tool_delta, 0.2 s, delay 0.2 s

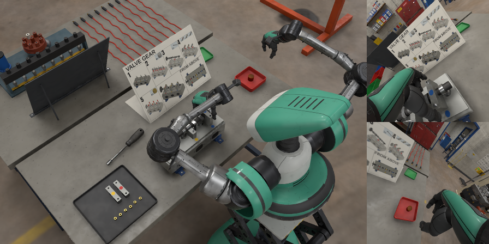R 362 1154 1270, 0 100 0, -43 0 90, 23, tips 15 21 125, 15 73 125, 6 44 74, -10 40 66, -21 39 59. L 69 1235 1006, 0 100 -1, 69 -1 -72, 65, tips 15 9 124, 15 -99 126, 7 -44 74, -10 -40 65, -22 -40 57. Base. Camera 1404, -1 80 61, 100 2 0

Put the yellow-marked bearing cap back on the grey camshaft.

R500500500500500500499t500500500i500500500m500500500r500500500l501500500 L439497464500500500501t500500500i500496499m500500501r500500501l500500502 B500500500
